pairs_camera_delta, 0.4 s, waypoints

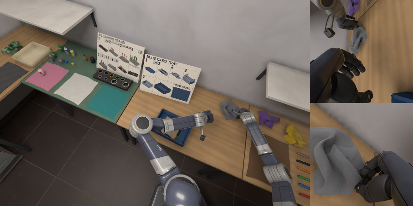R 625 105 1082, 10 49 86, 55 -75 37, 0, tips 15 43 123, 21 57 125, 4 56 125, -12 51 122, -27 53 110. L 310 110 949, -11 10 99, -99 10 -12, 40, tips 15 -19 125, 21 -74 125, 4 -75 125, -12 -76 122, -27 -77 109. Base. Camera 1004, 5 -50 -86

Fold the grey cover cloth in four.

R: position x=+1 y=+8 z=-44 rotation rx=+0.1 ry=+0.1 rz=+0.0 thumb thumb_x=+1 thumb_y=+6 thumb_z=-2 index index_x=-1 index_y=-6 index_z=-2 middle middle_x=+0 middle_y=-1 middle_z=-1 ring ring_x=+0 ring_y=+0 ring_z=+0 little little_x=+0 little_y=+0 little_z=+0 | L: position x=+0 y=+0 z=+0 grip=-1 thumb thumb_x=+0 thumb_y=+0 thumb_z=+0 index index_x=+0 index_y=-1 index_z=+0 middle middle_x=+0 middle_y=-1 middle_z=+0 ring ring_x=+0 ring_y=+0 ring_z=+0 little little_x=+0 little_y=-1 little_z=+0 | base forward=+0 left=+0 turn_left=+0.0
